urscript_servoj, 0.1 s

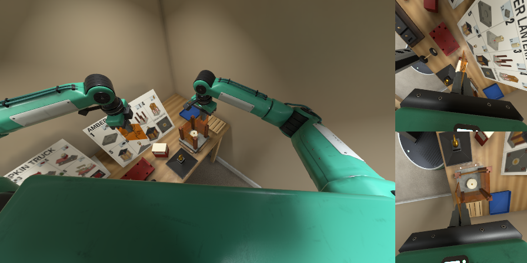R joints 64 16 -73 95 66 -102 109, 552 3 276, 0 -1 -100, 58 81 -1, 2. L joints 72 71 -78 129 82 -90 -22, 432 321 327, 0 0 -100, 98 17 0, 2. Torso joints 775. Base. Camera 126 7 802, 54 3 -84, 6 -100 0
servoj([1.1236, 0.2751, -1.2654, 1.6618, 1.1436, -1.7774, 1.8970]) # right
rq_move(250) # right
servoj([1.2540, 1.2357, -1.3626, 2.2575, 1.4262, -1.5671, -0.3855]) # left
rq_move(250) # left
set_torso([0.775])
set_base([0.000, 0.000, 0.0000])

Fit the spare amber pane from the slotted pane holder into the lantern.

servoj([1.1149, 0.2672, -1.2678, 1.6753, 1.1405, -1.7811, 1.9165]) # right
rq_move(255) # right
servoj([1.2546, 1.2347, -1.3624, 2.2577, 1.4262, -1.5680, -0.3844]) # left
rq_move(255) # left
set_base([0.000, 0.000, -0.0002])
